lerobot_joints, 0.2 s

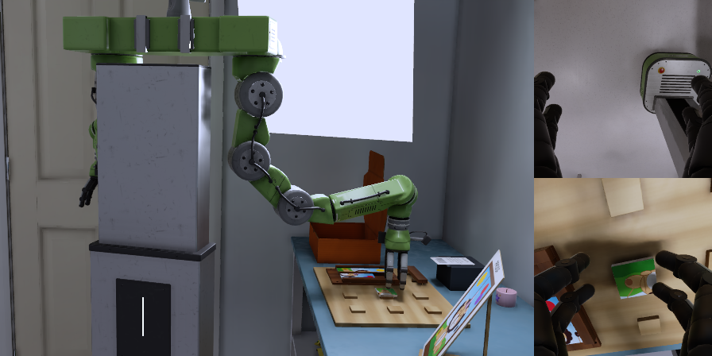R joints 66 -7 41 70 134 130 -117, 249 -566 58, 0 1 -100, -100 -7 -1, 63, tips 18 -39 147, 18 40 147, -18 39 147, -18 -39 147. L joints 36 -40 89 65 61 -149 116, 355 393 187, 0 0 -100, 0 -100 0, 126, tips 18 74 147, 18 -74 147, -18 -74 147, -18 74 147. Torso joints 778. Base. Camera -1335 -558 560, 96 22 -14, 23 -97 3
{"right_j1.pos": 65.7, "right_j2.pos": -7.3, "right_j3.pos": 40.5, "right_j4.pos": 69.7, "right_j5.pos": 133.5, "right_j6.pos": 130.0, "right_j7.pos": -116.7, "right_grip.pos": 50, "right_thumb_x.pos": 18.4, "right_thumb_y.pos": -39.3, "right_thumb_z.pos": 146.7, "right_index_x.pos": 18.4, "right_index_y.pos": 39.6, "right_index_z.pos": 147.0, "right_middle_x.pos": -18.4, "right_middle_y.pos": 39.1, "right_middle_z.pos": 146.9, "right_ring_x.pos": -18.4, "right_ring_y.pos": -39.2, "right_ring_z.pos": 147.2, "left_j1.pos": 35.6, "left_j2.pos": -40.0, "left_j3.pos": 88.7, "left_j4.pos": 64.6, "left_j5.pos": 61.2, "left_j6.pos": -149.3, "left_j7.pos": 115.7, "left_grip.pos": 100, "left_thumb_x.pos": 18.4, "left_thumb_y.pos": 74.0, "left_thumb_z.pos": 146.6, "left_index_x.pos": 18.4, "left_index_y.pos": -74.1, "left_index_z.pos": 146.5, "left_middle_x.pos": -18.4, "left_middle_y.pos": -74.1, "left_middle_z.pos": 146.5, "left_ring_x.pos": -18.4, "left_ring_y.pos": 74.1, "left_ring_z.pos": 146.5, "t1.pos": 778.0, "forward.pos": 0.0, "left.pos": 0.0, "turn_left.pos": 0.0}

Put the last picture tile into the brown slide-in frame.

{"right_j1.pos": 67.0, "right_j2.pos": -6.2, "right_j3.pos": 41.3, "right_j4.pos": 67.3, "right_j5.pos": 134.1, "right_j6.pos": 128.2, "right_j7.pos": -127.5, "right_grip.pos": 50, "right_thumb_x.pos": 18.4, "right_thumb_y.pos": -38.8, "right_thumb_z.pos": 146.7, "right_index_x.pos": 18.4, "right_index_y.pos": 39.3, "right_index_z.pos": 146.9, "right_middle_x.pos": -18.4, "right_middle_y.pos": 39.2, "right_middle_z.pos": 146.8, "right_ring_x.pos": -18.4, "right_ring_y.pos": -39.7, "right_ring_z.pos": 146.8, "left_j1.pos": 35.5, "left_j2.pos": -40.0, "left_j3.pos": 88.7, "left_j4.pos": 64.6, "left_j5.pos": 61.2, "left_j6.pos": -149.3, "left_j7.pos": 115.6, "left_grip.pos": 100, "left_thumb_x.pos": 18.4, "left_thumb_y.pos": 74.0, "left_thumb_z.pos": 146.6, "left_index_x.pos": 18.4, "left_index_y.pos": -74.1, "left_index_z.pos": 146.5, "left_middle_x.pos": -18.4, "left_middle_y.pos": -74.1, "left_middle_z.pos": 146.5, "left_ring_x.pos": -18.4, "left_ring_y.pos": 74.1, "left_ring_z.pos": 146.5, "t1.pos": 778.0, "forward.pos": 0.1, "left.pos": -0.1, "turn_left.pos": 0.0}
